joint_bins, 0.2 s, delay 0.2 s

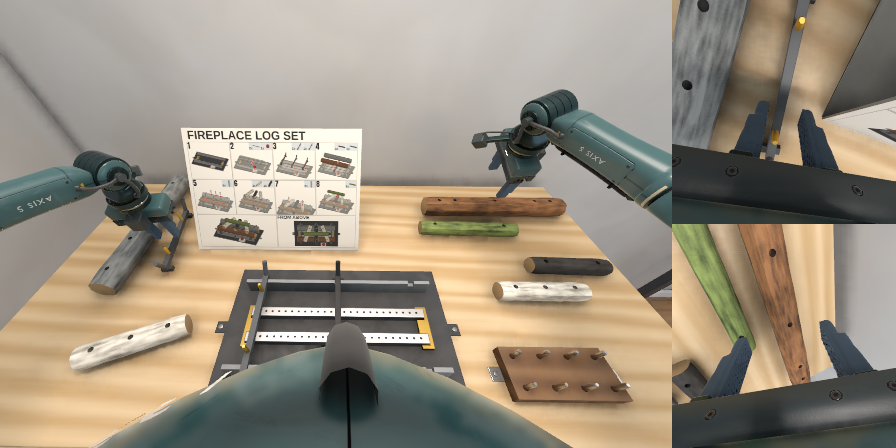R joints 76 45 -69 67 -120 79 111, 638 -385 156, 35 -16 -92, 93 2 35, 72. L joints 73 66 -85 83 -101 70 29, 511 438 66, 17 3 -98, 17 -98 0, 32. Torso joints 398. Base. Head 2 46. Camera 109 3 527, 70 2 -72, 3 -100 0

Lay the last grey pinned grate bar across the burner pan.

128 128 128 128 128 128 128 166 124 124 123 121 128 120 127 73 128 128 128 128 128 128
